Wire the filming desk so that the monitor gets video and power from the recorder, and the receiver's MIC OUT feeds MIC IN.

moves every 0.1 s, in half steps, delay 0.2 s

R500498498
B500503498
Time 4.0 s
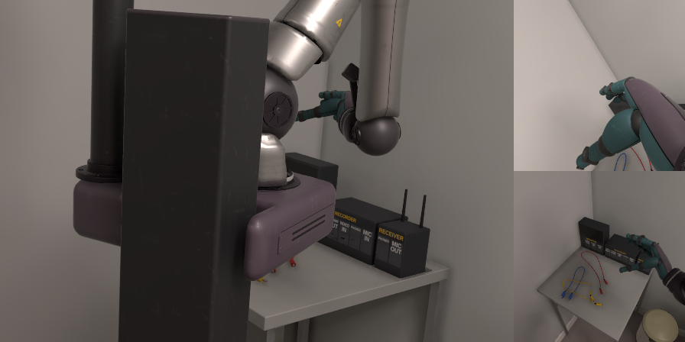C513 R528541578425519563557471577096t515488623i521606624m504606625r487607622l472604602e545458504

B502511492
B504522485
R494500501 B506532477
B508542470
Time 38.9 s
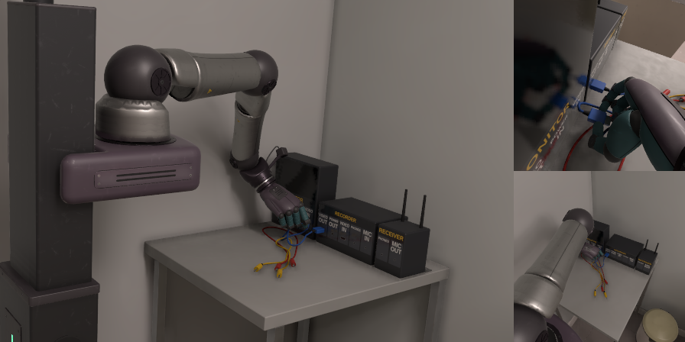C513 R536632670533591526563499422007t517532606i518563608m506545562r490543556l478542551e500529610

R512498505t502511495
R510498506t503513494i503487493
R510496508t503516492i503485491
R510496508t503518491i503483490
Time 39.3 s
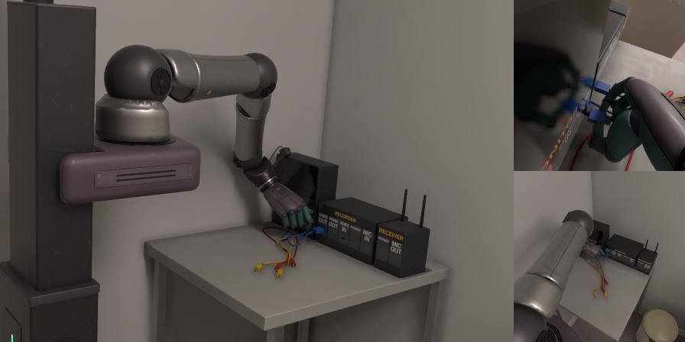C513 R537633671533591525563499422007t517532606i518563608m506545562r490543556l478542551e500530611

Rt504520489i504481488
Rt505522487i504479486
R504496501t506523487i503478485
hold
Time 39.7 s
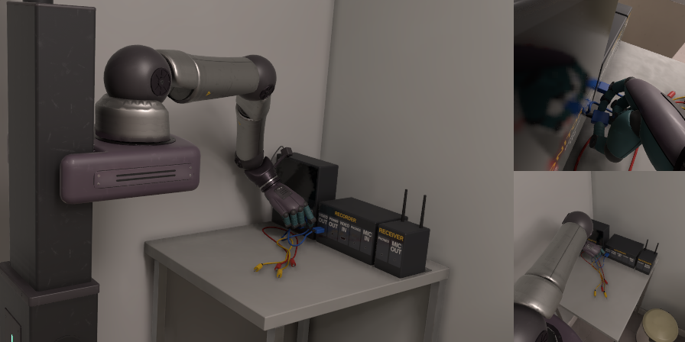C513 R538632672533591525563499422007t516532606i518563608m506545562r490543556l478542551e500531611

Rt505523486i505478486
hold
hold
hold
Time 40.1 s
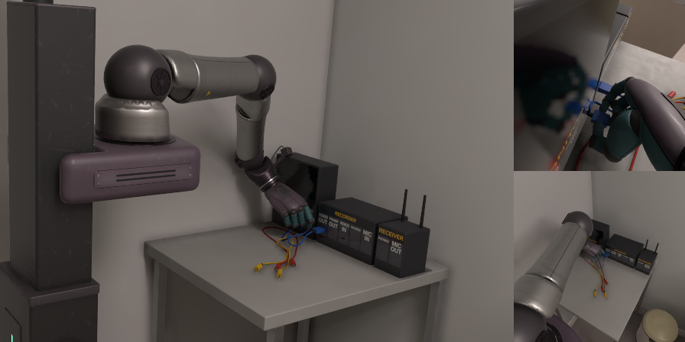C513 R538632672533591525563499422007t517532606i518563608m506545562r490543556l478542551e500531611

R499498496
R496498493
R491498490
R486498487
R484498485t503520489i504482489
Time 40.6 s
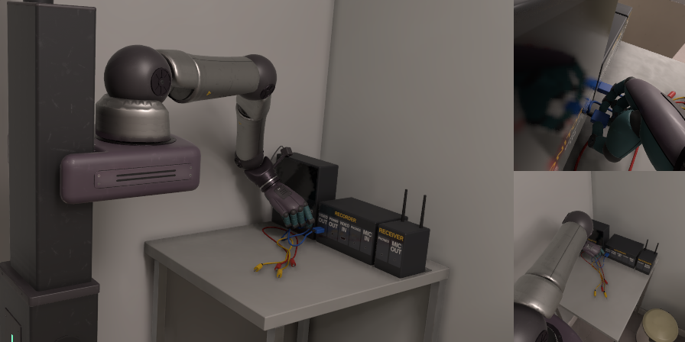C513 R538632671533591526563499422007t518532607i518563608m506545562r490543556l478542551e500530611

R487498489t502516492i503485492m500501499r500501498l500501499
R492498492t501511494i502489494
R497498495r500500499
Ri502490495m500500501r500499501l501500501
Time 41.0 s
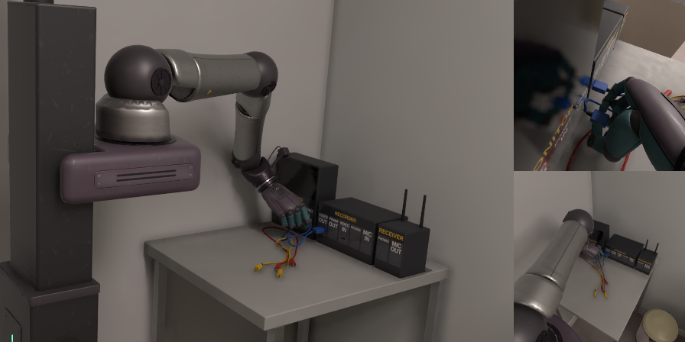C513 R536632670533591526563499422007t518532607i518563608m506546561r490544555l478543550e501529610

hold
hold
hold
hold
R505496503500496498500
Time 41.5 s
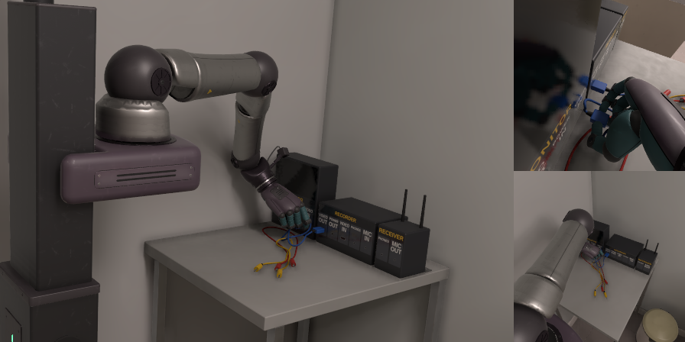C513 R536632669533591526563499422007t519532606i518563608m506546562r490543556l478543551e501529610

R510496506500494498500
R512496507500494498500
R512496507
R510496508
R510498506
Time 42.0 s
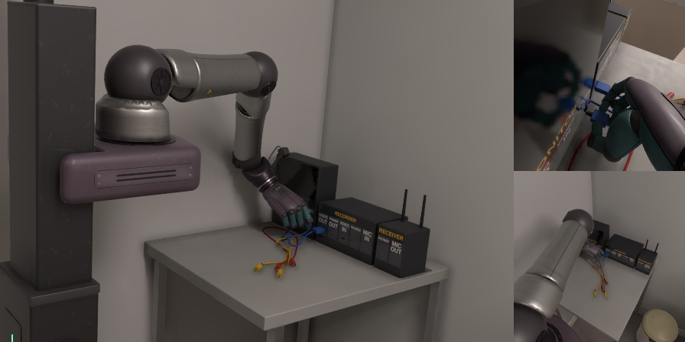C513 R537632671533591526565498424007t519532606i518563608m506546562r490543556l478543551e500529611

R510498506
R512496505t501512494i502488494m500499500l500499500
Rt502514493i503486492
Rt502517492i503484491
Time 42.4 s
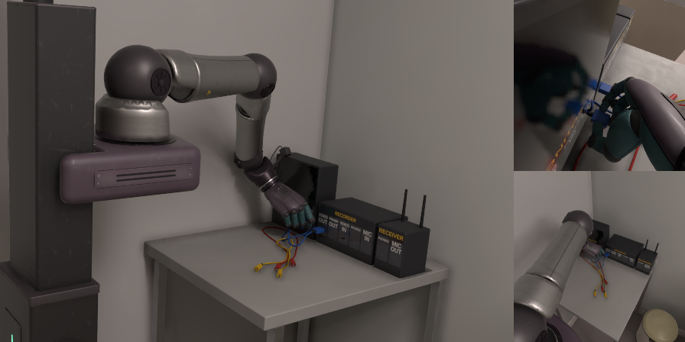C513 R538632672533591526565498424007t517532606i518563608m506545562r490543556l478542551e500530611

Rt503519490i504482489
Rt503521488i504480487
Rt504523486i505478486
hold
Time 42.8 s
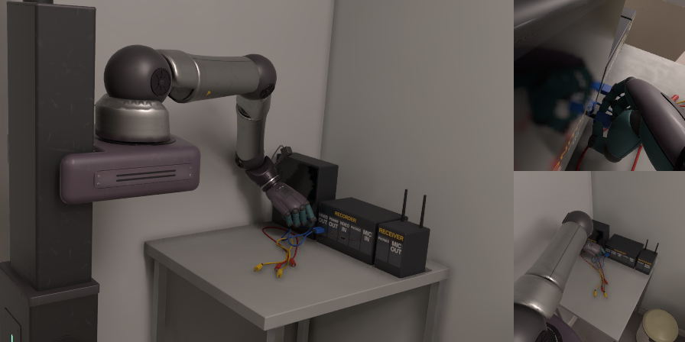C513 R539632672533591526565498424007t517532606i518563608m506545562r490543556l478542551e500531611

R501498498
R497498497
R494498491
R489498488
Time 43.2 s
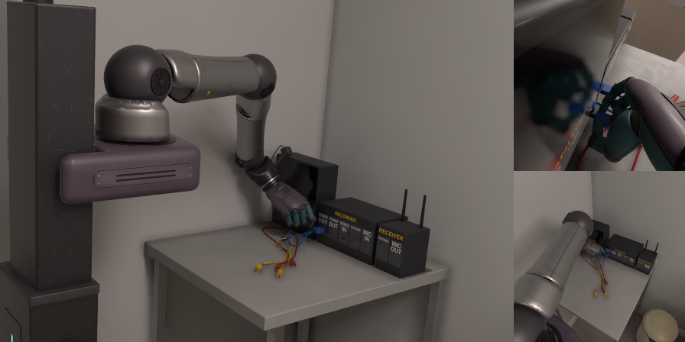C513 R539632672533591526565498424007t518532606i518563608m506545562r490543556l478542551e500531611

R486500485t503522487i505480487
R486498487t502518490i504483490m500501499r500501499l500501500
R489498490t501513493i502487493m500501498r500501498l500501499
Rt501511495i502490495m500500499r500501499
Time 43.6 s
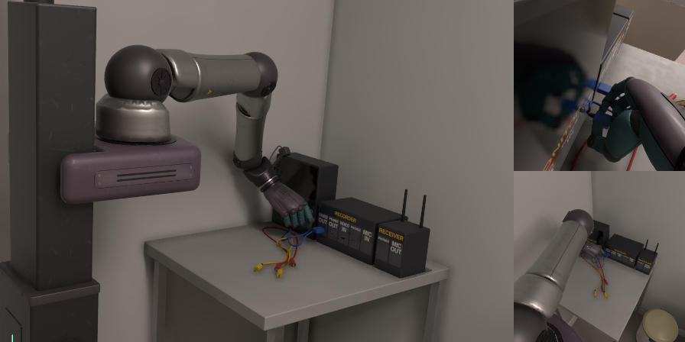C513 R538632671534590526565498424007t518532607i518562608m506545562r490543556l478542551e500529611

Rl501500500
Rm500500501r500500501
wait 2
R488494486
R477488475502500500500
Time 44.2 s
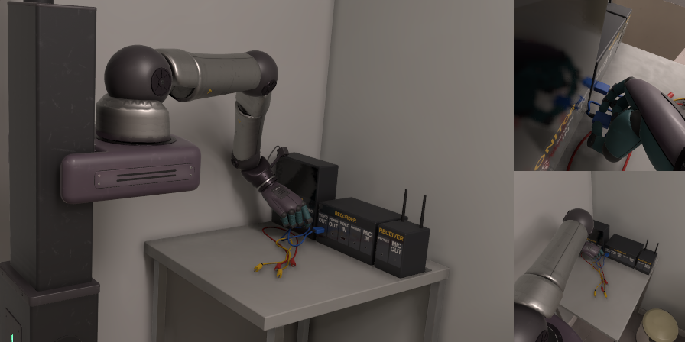C513 R536632670534591526565498424007t518532607i518562608m506546562r490544555l478542550e500529610

R466482455503506497500
R458480440506512492500
R451478426509520487500
R446476415511526485500
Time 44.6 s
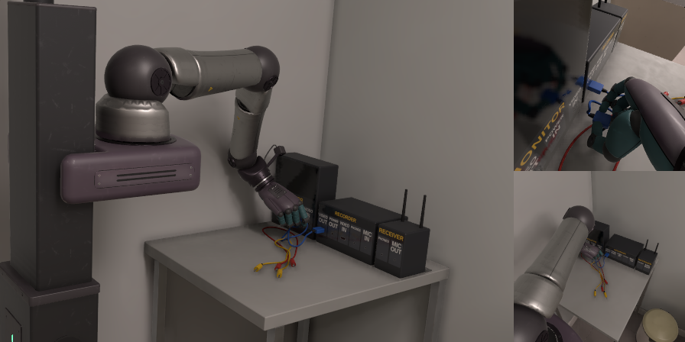C513 R534631667534590527565498424007t518532607i518562608m506546562r490544556l478542550e501525610

R442476409512534483500t500512494i502488494r500499500l500499501
R444478409510538483500t501515492i503486492m500499501
R445482413508542484500t501517491i503484491
R447486420507546486500t502519489i504482489
